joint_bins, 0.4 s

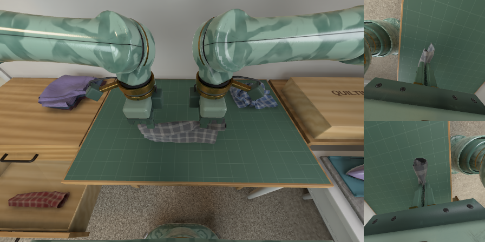R joints 116 26 -94 118 132 -103 34, 411 -60 982, 6 1 -100, -100 0 -6, 5. L joints 118 31 -96 121 132 -102 30, 409 88 980, 5 -1 -100, 100 -1 5, 3. Torso joints 254. Base. Head 0 52. Camera 177 0 1282, 62 0 -78, 0 -100 0

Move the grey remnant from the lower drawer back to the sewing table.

107 125 124 105 110 130 107 14 107 124 124 105 108 131 109 13 128 128 128 128 128 128
